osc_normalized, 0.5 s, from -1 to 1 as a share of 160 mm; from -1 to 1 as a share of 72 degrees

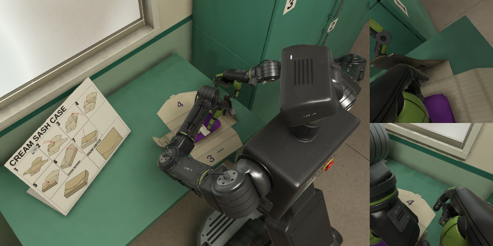R 429 -188 928, 16 41 -90, 97 12 23, 37, tips 15 11 113, 15 82 114, 6 44 75, -10 40 66, -22 39 59. L 389 -126 825, -3 23 -97, -12 97 23, 72, tips 15 12 123, 15 -105 124, 6 -44 74, -10 -40 66, -21 -39 60. Base. Camera -113 535 2028, 41 -38 -83, -69 -72 0

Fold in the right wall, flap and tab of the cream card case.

[0.012, 0.090, 0.034, 0.000, 0.000, 0.000, 0.23, 0.000, 0.000, 0.000, 0.000, 0.000, 0.000, 0.000, 0.000, 0.000, 0.000, 0.000, 0.000, 0.000, 0.000, 0.000, 0.000, 0.000, 0.000, 0.000, 0.000, 0.000, -0.49, 0.000, 0.000, 0.000, 0.000, 0.000, 0.000, 0.000, 0.000, 0.000, 0.000, 0.000, 0.000, 0.000, 0.000, 0.000, 0.000, 0.000, 0.000]
